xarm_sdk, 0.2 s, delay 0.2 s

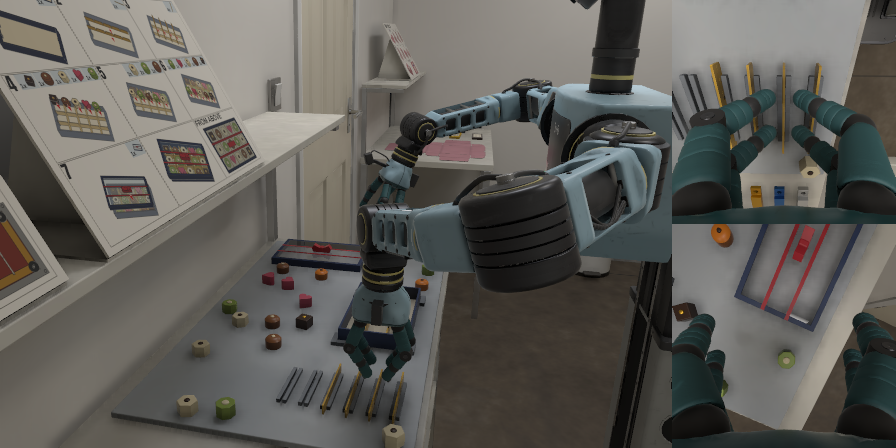R 462 -314 945, 38 18 -91, 42 -91 0, 112, tips 19 -66 131, 19 66 131, -19 66 131, -19 -66 131. L 364 230 879, 1 -1 -100, -100 0 -1, 14, tips 19 15 131, 19 -15 131, -19 -15 131, -19 15 131. Base. Camera 250 999 1364, 22 -92 -32, -97 -23 1
right.set_servo_cartesian([461.7, -313.7, 944.5, -179.9, -25.0, 24.9])
right.set_gripper_position(850)
right.move_thumb(18.6, -65.9, 131.1)
right.move_index(18.6, 65.9, 131.1)
right.move_middle(-18.6, 65.8, 131.2)
right.move_ring(-18.6, -65.8, 131.2)
left.set_servo_cartesian([363.9, 230.1, 879.3, -179.5, -0.4, -90.0])
left.set_gripper_position(104)
left.move_thumb(18.6, 15.1, 130.8)
left.move_index(18.6, -14.8, 131.0)
left.move_middle(-18.6, -15.0, 131.0)
left.move_ring(-18.6, 15.1, 131.2)
base.move(0.0, 0.0, 0.0)

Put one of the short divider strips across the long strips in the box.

right.set_servo_cartesian([461.7, -314.0, 944.4, -179.9, -25.0, 24.8])
right.move_thumb(18.6, -65.8, 131.2)
right.move_index(18.6, 65.7, 131.2)
right.move_middle(-18.6, 65.7, 131.2)
right.move_ring(-18.6, -65.7, 131.2)
left.set_servo_cartesian([363.8, 230.2, 870.2, -179.6, -0.1, -90.0])
left.set_gripper_position(107)
left.move_thumb(18.5, 15.1, 130.8)
left.move_index(18.6, -14.9, 130.9)
left.move_middle(-18.6, -14.8, 131.1)
left.move_ring(-18.6, 15.2, 131.1)
